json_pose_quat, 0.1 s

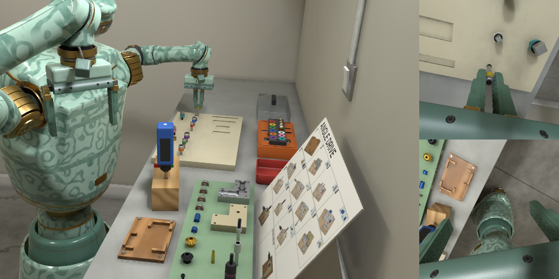R 378 -316 312, 1 0 -100, -53 -84 0, 110. L 242 532 70, 0 1 -100, -96 -28 0, 11. Base. Camera 904 -939 631, -35 85 -40, 92 40 4
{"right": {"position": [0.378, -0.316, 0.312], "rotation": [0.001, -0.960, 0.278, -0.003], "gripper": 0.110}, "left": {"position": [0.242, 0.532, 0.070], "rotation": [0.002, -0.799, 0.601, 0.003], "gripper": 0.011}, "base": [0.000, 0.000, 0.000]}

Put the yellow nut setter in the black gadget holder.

{"left": {"position": [0.251, 0.531, 0.102], "gripper": 0.000}}
